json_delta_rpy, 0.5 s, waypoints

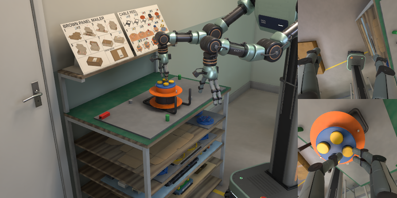R 634 -299 191, -7 -1 -100, -11 -99 2, 24, tips 0 -20 145, 12 20 146, -12 21 146. L 657 237 269, 0 0 -100, 0 -100 0, 126, tips 0 75 145, 12 -74 147, -12 -74 147. Base. Camera 1386 1413 853, -32 -86 -40, -93 37 -4

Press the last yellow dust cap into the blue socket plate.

{"right": {"position": {"x": -0.1, "y": 1.3, "z": -0.9}, "rotation": {"roll": 0.7, "pitch": -2.6, "yaw": 0.0}, "grip": 0.09, "thumb": {"thumb_x": 0.0, "thumb_y": 5.7, "thumb_z": 0.0}, "index": {"index_x": 0.0, "index_y": -7.2, "index_z": 0.0}, "middle": {"middle_x": 0.0, "middle_y": -7.4, "middle_z": 0.0}}, "left": {"position": {"x": 0.1, "y": -0.1, "z": 0.0}}, "base": {"forward": 0.1, "left": 0.1, "turn_left": 0.0}}
